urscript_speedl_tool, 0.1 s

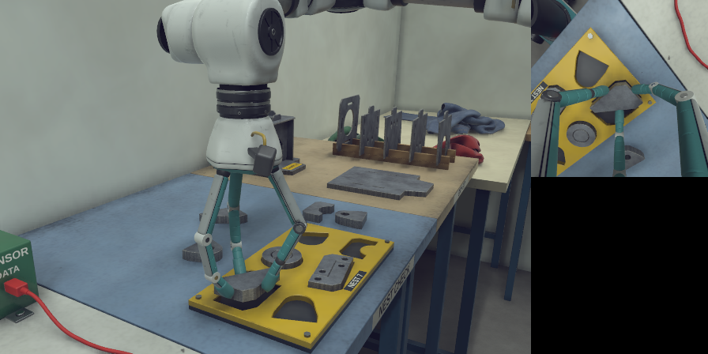R -24 284 520, 0 100 -1, -97 0 23, 40, tips 0 -26 199, 24 14 199, -22 13 201. Base. Camera 1185, 0 28 96, 100 0 0

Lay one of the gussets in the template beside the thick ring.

speedl(in_tool([-0.002, 0.001, 0.022, 0.00, 0.00, 0.00]), a=5)
rq_move(218)
set_thumb([0.000, 0.000, 0.000])
set_index([0.000, 0.000, 0.000])
set_middle([0.000, 0.000, 0.000])
set_base([0.000, 0.000, 0.00])
